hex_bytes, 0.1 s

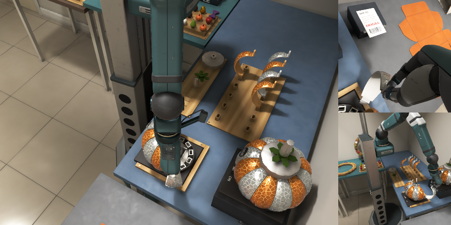R 15 758 402, 7 92 39, -9 39 -92, 0, tips 15 41 124, 16 57 125, 7 45 63. Base. Camera 978, 0 79 61, 100 0 0

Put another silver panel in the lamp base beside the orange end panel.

8097F3809800800800FFF800800800800800800800800800800800800
